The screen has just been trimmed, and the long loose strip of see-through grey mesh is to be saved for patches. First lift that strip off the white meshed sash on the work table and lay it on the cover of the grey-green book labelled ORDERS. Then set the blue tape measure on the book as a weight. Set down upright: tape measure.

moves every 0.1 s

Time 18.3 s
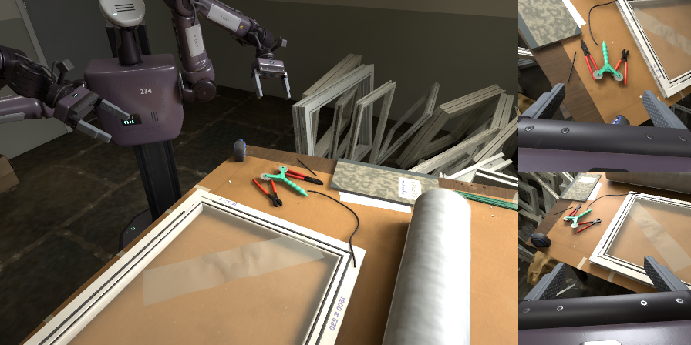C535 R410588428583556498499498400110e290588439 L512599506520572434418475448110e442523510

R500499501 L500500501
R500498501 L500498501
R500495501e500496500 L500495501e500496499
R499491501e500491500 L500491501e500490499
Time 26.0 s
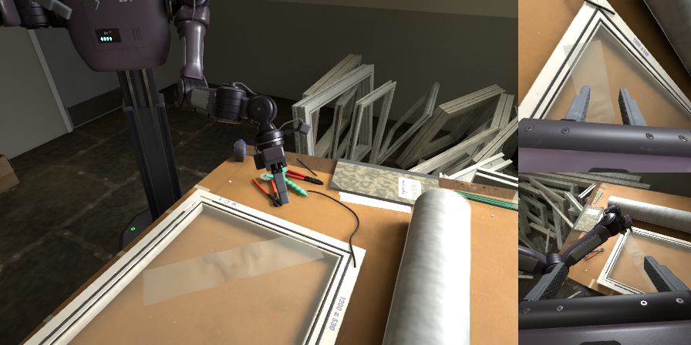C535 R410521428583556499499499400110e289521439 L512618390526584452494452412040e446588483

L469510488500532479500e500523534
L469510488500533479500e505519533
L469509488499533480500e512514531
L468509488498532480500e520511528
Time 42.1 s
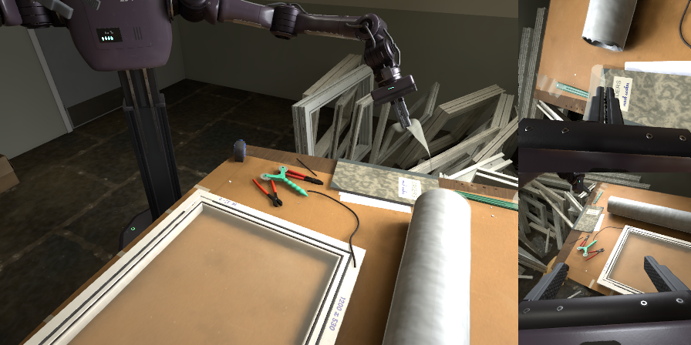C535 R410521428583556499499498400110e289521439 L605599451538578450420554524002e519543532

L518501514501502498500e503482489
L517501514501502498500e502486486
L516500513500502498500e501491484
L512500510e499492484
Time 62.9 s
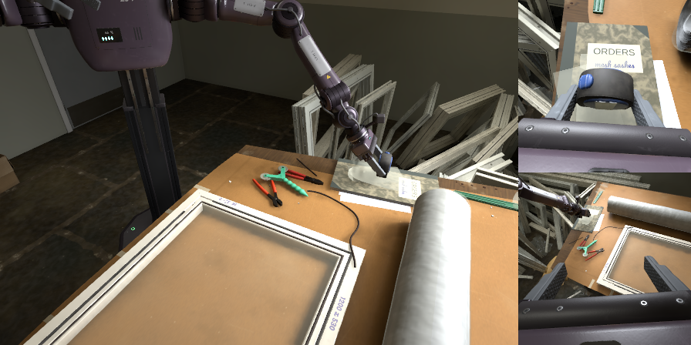C535 R410521428582557499499498400110e289521440 L602644463565571472460500408071e520540523

hold
hold
L498503500
L499507500
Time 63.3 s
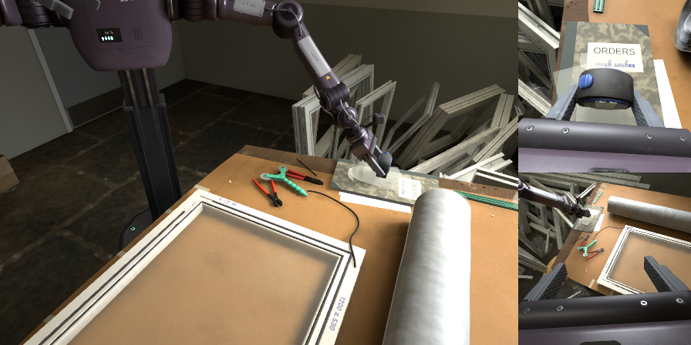C535 R410521428583556499499498400110e289521439 L602645464565571472460500408071e520541523

L499508500499500499500
L499508501
L498508501
L498507501
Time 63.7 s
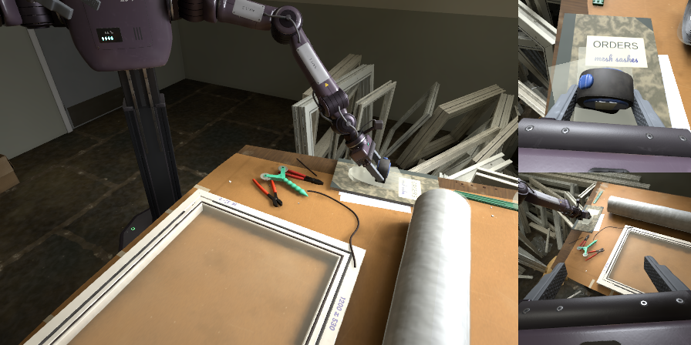C535 R410521428582557499499498400110e289521439 L602650463565570472460500408071e519545520

L498503500
hold
hold
hold
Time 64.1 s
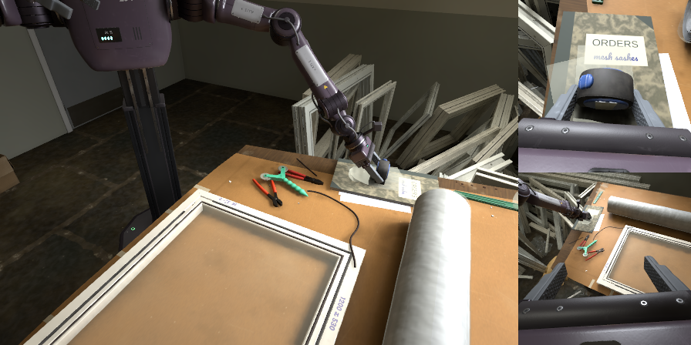C535 R410521428583556499499498400110e289521439 L602651463565570471460500408071e518546519

L499501501501500500526
hold
hold
hold
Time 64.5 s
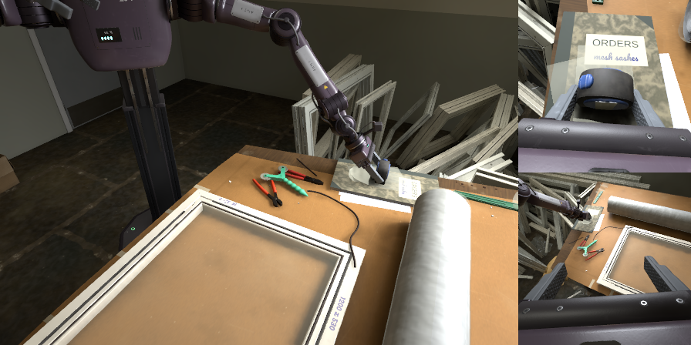C535 R410521428583556499499498400110e289521439 L602650463565570472460500408071e518546519

hold
hold
hold
hold
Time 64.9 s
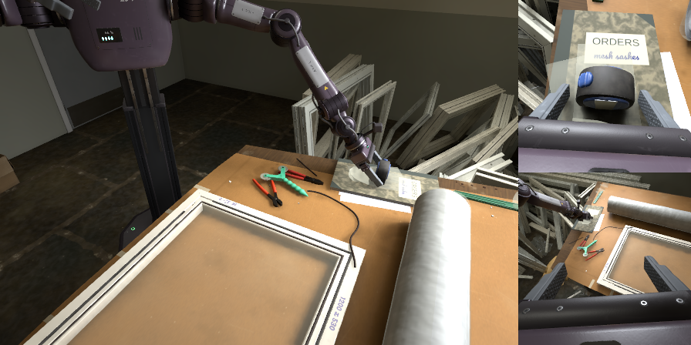C535 R410521428582557499499498400110e289521439 L602651463565570472460500408097e518546518

L495493503
L488486506
L481477509
L475470511
